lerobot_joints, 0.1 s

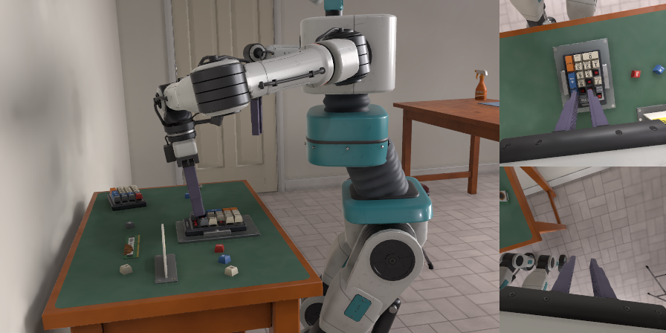R joints 101 91 -99 123 -89 92 -143, 327 -411 912, 0 0 -100, -9 -100 0, 33. L joints 80 52 -92 113 89 -85 -100, 378 209 832, -14 -5 -99, -33 94 0, 22. Torso joints 334. Base. Camera 71 1297 1181, 16 -96 -22, -99 -16 -4
{"right_j1.pos": 101.1, "right_j2.pos": 91.4, "right_j3.pos": -98.5, "right_j4.pos": 123.0, "right_j5.pos": -88.7, "right_j6.pos": 92.4, "right_j7.pos": -143.4, "right_grip.pos": 26, "left_j1.pos": 80.2, "left_j2.pos": 52.2, "left_j3.pos": -91.5, "left_j4.pos": 112.8, "left_j5.pos": 89.2, "left_j6.pos": -85.1, "left_j7.pos": -100.2, "left_grip.pos": 17, "t1.pos": 334.3, "forward.pos": 0.0, "left.pos": 0.0, "turn_left.pos": 0.0}

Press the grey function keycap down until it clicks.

{"right_j1.pos": 101.1, "right_j2.pos": 91.4, "right_j3.pos": -98.5, "right_j4.pos": 123.0, "right_j5.pos": -88.7, "right_j6.pos": 92.4, "right_j7.pos": -143.4, "right_grip.pos": 26, "left_j1.pos": 80.7, "left_j2.pos": 52.5, "left_j3.pos": -91.7, "left_j4.pos": 114.9, "left_j5.pos": 86.8, "left_j6.pos": -85.0, "left_j7.pos": -98.3, "left_grip.pos": 17, "t1.pos": 334.3, "forward.pos": -0.1, "left.pos": 0.1, "turn_left.pos": 0.0}
